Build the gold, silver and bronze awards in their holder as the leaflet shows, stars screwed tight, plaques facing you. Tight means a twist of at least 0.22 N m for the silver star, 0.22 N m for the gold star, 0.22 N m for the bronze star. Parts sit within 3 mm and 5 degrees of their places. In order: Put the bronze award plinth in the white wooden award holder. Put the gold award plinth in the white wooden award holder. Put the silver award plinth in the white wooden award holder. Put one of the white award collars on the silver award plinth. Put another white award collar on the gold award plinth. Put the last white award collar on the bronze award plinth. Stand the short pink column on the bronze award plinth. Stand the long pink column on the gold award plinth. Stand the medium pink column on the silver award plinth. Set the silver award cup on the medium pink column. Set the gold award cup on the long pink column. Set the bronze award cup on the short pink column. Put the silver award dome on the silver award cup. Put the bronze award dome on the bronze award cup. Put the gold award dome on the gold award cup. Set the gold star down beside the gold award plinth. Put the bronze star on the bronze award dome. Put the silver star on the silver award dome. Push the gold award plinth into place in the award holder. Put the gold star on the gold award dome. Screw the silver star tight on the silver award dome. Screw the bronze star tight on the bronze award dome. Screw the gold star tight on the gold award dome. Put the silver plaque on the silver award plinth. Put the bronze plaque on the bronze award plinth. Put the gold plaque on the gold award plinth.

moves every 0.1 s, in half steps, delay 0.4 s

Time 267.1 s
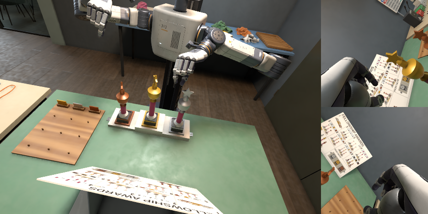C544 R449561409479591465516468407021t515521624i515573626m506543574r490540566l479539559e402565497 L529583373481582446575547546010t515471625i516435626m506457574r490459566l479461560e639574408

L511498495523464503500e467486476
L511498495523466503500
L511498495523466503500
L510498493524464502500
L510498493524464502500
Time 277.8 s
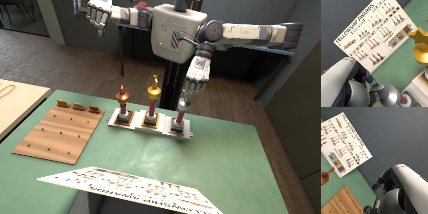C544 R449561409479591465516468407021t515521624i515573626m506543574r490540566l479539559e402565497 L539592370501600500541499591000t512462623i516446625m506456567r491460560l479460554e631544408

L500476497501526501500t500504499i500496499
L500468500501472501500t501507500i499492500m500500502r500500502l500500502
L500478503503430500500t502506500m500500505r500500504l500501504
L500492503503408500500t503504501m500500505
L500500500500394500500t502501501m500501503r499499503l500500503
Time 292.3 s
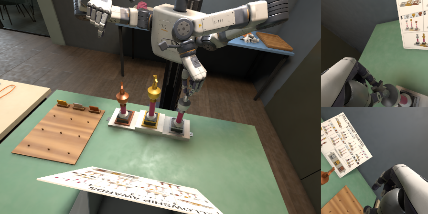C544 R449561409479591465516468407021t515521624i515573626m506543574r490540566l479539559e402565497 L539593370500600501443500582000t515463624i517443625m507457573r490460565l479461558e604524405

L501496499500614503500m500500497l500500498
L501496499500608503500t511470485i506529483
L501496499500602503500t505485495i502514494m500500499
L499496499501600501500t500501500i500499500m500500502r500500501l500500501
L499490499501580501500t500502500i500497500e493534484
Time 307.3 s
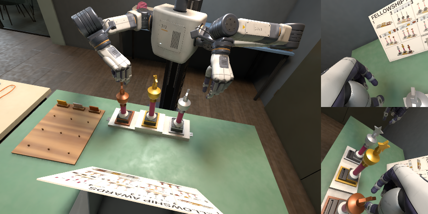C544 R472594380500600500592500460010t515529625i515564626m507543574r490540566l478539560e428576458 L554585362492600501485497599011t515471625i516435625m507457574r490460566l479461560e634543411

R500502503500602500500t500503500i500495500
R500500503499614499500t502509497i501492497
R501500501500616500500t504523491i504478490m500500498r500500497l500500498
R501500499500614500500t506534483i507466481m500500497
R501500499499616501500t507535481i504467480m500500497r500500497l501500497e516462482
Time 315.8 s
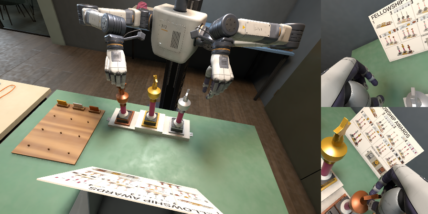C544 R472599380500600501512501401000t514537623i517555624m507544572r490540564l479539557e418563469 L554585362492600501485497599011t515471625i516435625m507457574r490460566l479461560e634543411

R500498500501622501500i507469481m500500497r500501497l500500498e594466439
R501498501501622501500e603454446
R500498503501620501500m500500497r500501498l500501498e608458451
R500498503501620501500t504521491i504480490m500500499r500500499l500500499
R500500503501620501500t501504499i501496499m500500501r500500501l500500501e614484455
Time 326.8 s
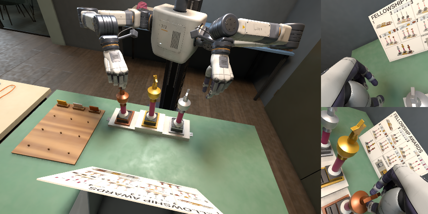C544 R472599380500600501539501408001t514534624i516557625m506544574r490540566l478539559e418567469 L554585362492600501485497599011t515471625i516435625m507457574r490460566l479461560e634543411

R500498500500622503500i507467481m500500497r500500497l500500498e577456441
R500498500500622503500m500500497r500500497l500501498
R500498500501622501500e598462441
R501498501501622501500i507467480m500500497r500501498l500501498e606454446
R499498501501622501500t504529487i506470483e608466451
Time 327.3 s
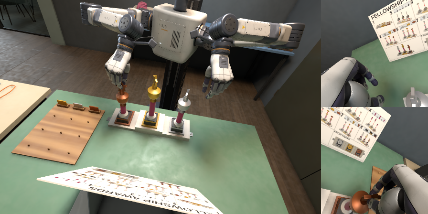C544 R472599380501600500449501414000t515538623i516555624m507544569r490540561l479540555e424560463 L554585362492600501485497599011t515471625i516435625m507457574r490460566l479461560e634543411

R501498501501622501500t502514495i503486494m500500499e610484454
R501500501501618501500t500499500i500501500m500500502r500499501l500500501e619476462
R501486501501578501500t500498500i499503500e588464483
R500470500500516500500t500496500i498504500e530468502
R499470501500452500500t501494500i498506500m500500502r500500502l500500502e461482517
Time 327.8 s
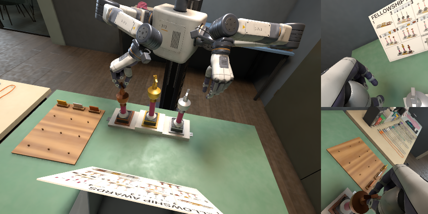C544 R472599380501600500400501496000t515537623i517555625m507544565r491541558l478541552e447551450 L554585362492600501485497599011t515471625i516435625m507457574r490460566l479461560e634543411

R496482501500408500500i498507500m500499504r500500503l500500503e421476536
R497494500500384500500l501498505e405466551
R500500500499374499500t500499501i500502500m500499504r500500502l501498503
R501502501499374499500m500500502r500500502l500499503
R501500501499374499500m499500502r500500502
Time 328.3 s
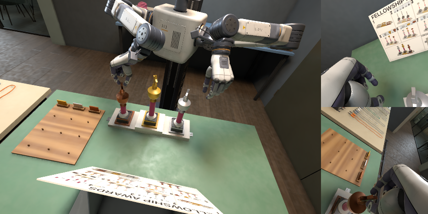C544 R472595380500600500402500520007t515531624i516561625m507544568r491540560l478541554e460545446 L554585362492600501485497599011t515471625i516435625m507457574r490460566l479461560e634543411

R500500500500374500500m499501502r500500502l500500501
R500500500500374500500
R500500500500378497500r499500502e422544554
R500500500500386497500
R499500499500390497500r500501501
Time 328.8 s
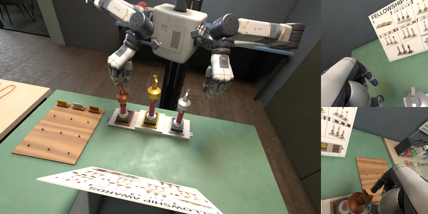C544 R472595380500600500432500426010t515529625i515565625m506543573r491539564l478539559e436542460 L554585362492600501485497599011t515471625i516435625m507457574r490460566l479461560e634543411

R499500499499392499500
R497500497499394496500
R500500497500392497500e509588469
R500500497500390497500
R501504499499420499500e534556454
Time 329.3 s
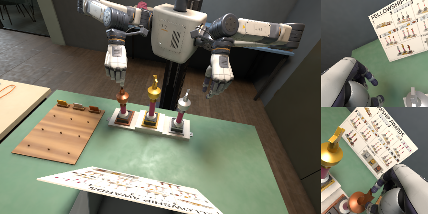C544 R472595380499600501523501403010t515529625i515565625m506544574r490540566l479539559e420552470 L554585362492600501485497599011t515471625i516435625m507457574r490460566l479461560e634543411

R500502500499460499500
hold
R499498501
R500500500500500500500
hold
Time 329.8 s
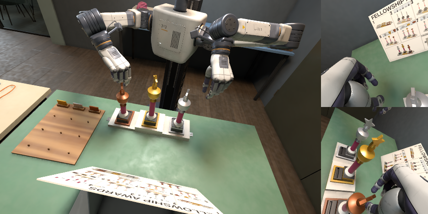C544 R472595380500600500585500447010t515529625i515565625m506544574r490540566l479539559e422568464 L554585362492600501485497599011t515471625i516435625m507457574r490460566l479461560e634543411

R501508499500494500500
R500522500500482500500
R500530500500490500500t500506500i500496500
R499522499501536501500
R497508500501582501500i500496500
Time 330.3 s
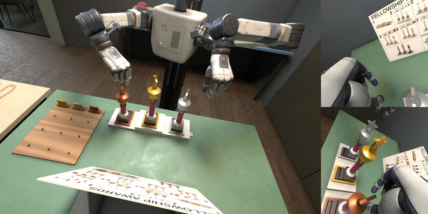C544 R472595380500600500586500449010t515529625i515565625m506544574r490540566l479539559e423570463 L554585362492600501485497599011t515471625i516435625m507457574r490460566l479461560e634543411

R500500503500604500500t501499500i501495500e460464546
R503500503499606499500t502511497i501490497m500500499
R501500501499604499500t504525490i504476490m500500497r500500497l500500498
R501500499500604500500t507537481i507466481l501500497e509476495
R499498499499608501500t507535481m500500497r500500497
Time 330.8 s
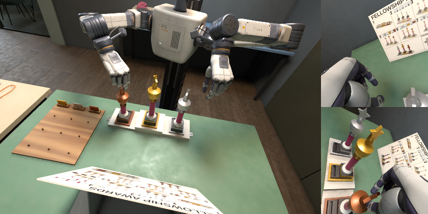C544 R472599380499600501569501428005t514533625i515563626m506544574r490540566l479539559e420571465 L554585362492600502485497599011t515471625i516435625m507457574r490460566l479461560e634543411

R501498499499614501500t506533482m500500497r500500497l501501497
R500496500500620500500t506532483m500500497
R501498499501622501500m500500497r499500497l500500498e577460439
R500498497501622501500m500500497r499500497l500500498
R500498500503622503500e597462439
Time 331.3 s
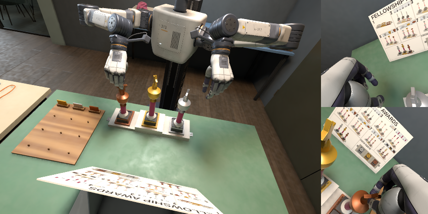C544 R472600380500600500489500401000t514539623i516556624m506544571r491540563l479539556e419563468 L554585362492600501485497599011t515471625i516435625m507457574r490460566l479461560e634543411

R501498501501622501500m500500497r500501498l500501498e606452446
R500496500501620501500t506531484i506471484e608464451
R500498500501620501500t503516494i503485494m500500499e609482455
R499498501503618500500t500499500i500501500m500500502r500499501l500499501e614478464
R500486503501584501500t500498500i499502500m500500502e592466481
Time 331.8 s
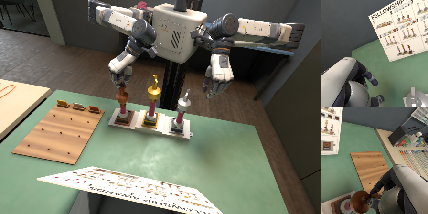C544 R472600380501600500410501456000t514539623i516556624m506544566r490540558l479540553e436556454 L554585362492600501485497599011t515471625i516435625m507457574r490460566l479461560e634543411

R501470501499524501500t500496500i499504500e535468500
R499470501500460500500i499503500e468480516
R497482500500412500500
R497494500500384500500t500496500m500500502r500500502l501500502e408468548
R500498500500376500500t501496501i500502501l500500503
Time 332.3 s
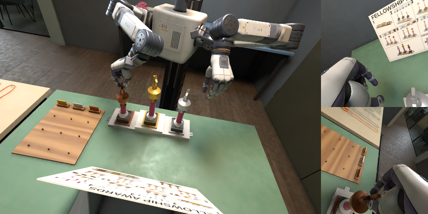C544 R472598380500600500408500539001t513536623i516559625m506544567r490540559l478540553e461548445 L554585362492600502485497599011t515471625i516435625m507457574r490460566l479461560e634543411

R501500501500374500500t501496501i500502501m500501503r500501504l500500503
R501500501499374499500i500502501m500500502r500501504l500500503
R501502501500374497500m500500502
R500502500500374497500t500499500i499501500m500500502r500500502l500500502
R500500500499378499500m500500502r500500502e421544553
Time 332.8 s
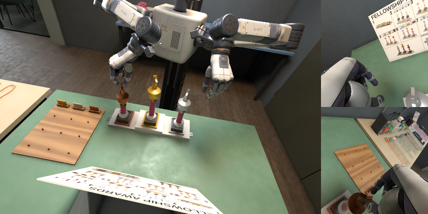C544 R472595380500600501407500462007t514531624i516563625m506544568r490540561l478540555e447541453 L554585362492600501485497599011t515471625i516435625m507457574r490460566l479461560e634543411

R499500499499384499500m500500502
R500500500499390499500m500500502l501500501
R499500499500394497500
R497500497500394497500m500500501
R499500496500392497500m500499501e511580468
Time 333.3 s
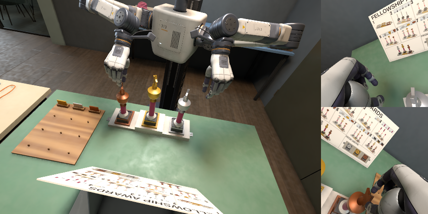C544 R472595380499600501485501401010t515529624i515565626m506544572r490540565l478540559e424547467 L554585362492600501485497599011t515471625i516435625m507457574r490460566l479461560e634543411

R500502497500390497500e531586451
R500514500500406497500
R500530500499432499500t500502500i500497500
R500530500500492500500t500504500i501494500
R501518501501554501500t500504500
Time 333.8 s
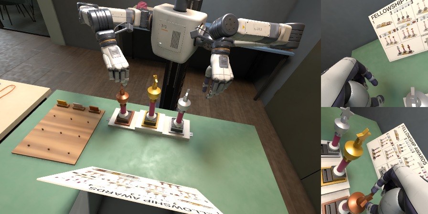C544 R472595380499600500568501426010t515529624i515565626m506544574r490541566l479540559e419562468 L554585362492600501485497599011t515471625i516435625m507457574r490460566l479461560e634543411

R499504501501596501500t500501500i501494500
R500500503499608501500t501501500i500497499e465460541
R501500501497606500500t504516495i503483493m500500498r500500499l500500499
R501500501499604501500t505530488i505471485m500500497r500500497l500500497e497466508
R500500500500606500500t506536482i507466480m500500497
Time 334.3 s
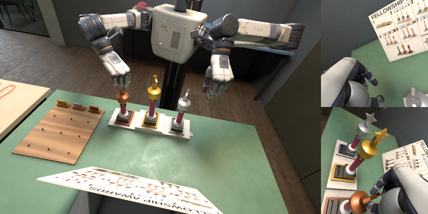C544 R472600380499600501577501436005t514531624i516561626m506543574r490541566l479540559e422572464 L554585362492600502485497599011t515471625i516435625m507457574r490460566l479461560e634543411

R499498499500612500500i506469482m500500497r500500497l501500497
R500498500499618501500i506469482m500500497r500500497l501501498
R501498499499620501500t507532484m500500497l501501498
R501498499500620503500m500500497r500500497l500500498e580464439
R500498500501620501500m500500497l500500498
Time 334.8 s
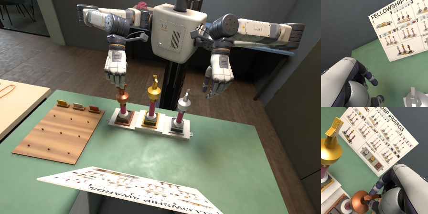C544 R472600380500600501500501400000t513537623i517555624m506543571r490540563l479540557e418564468 L554585362492600501485497599011t515471625i516435625m507457574r490460566l479461560e634543411

R500500500503622503500t508532483m500500497r500501497l500500498e602458442
R501500501501622501500e609452449
R499498501501622501500t505525489i505476487m500500498
R500500503501620501500t500509497i501491497m500500501r500499501e609484458
R499498501503610500500t498499500i500501500l500500501e613474468
